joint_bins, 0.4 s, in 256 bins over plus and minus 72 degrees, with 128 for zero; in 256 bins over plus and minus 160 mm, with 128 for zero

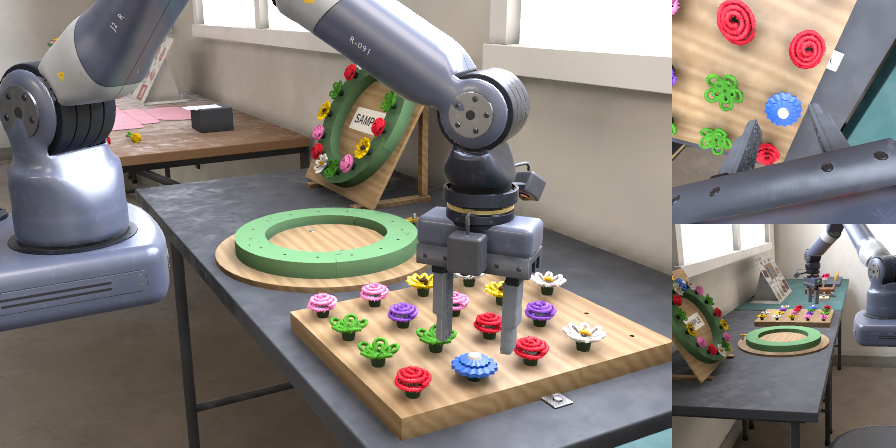R joints 54 56 66 0 58 -89, 390 -447 75, 0 0 -100, 59 -81 0, 55. Torso joints 482. Base. Camera -17 -1006 396, 40 87 -29, 91 -42 -2

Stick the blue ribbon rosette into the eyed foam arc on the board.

128 133 128 128 123 128 45 128 128 128 128
